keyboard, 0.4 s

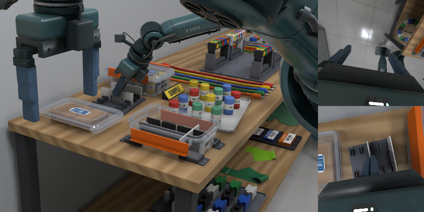R -107 423 1192, -47 86 20, 39 0 92, 2. L -127 213 562, 0 100 0, 50 0 86, 110. Base. Camera 1213, 1 36 93, 100 -4 0

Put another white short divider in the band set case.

R> r52 s1 x2
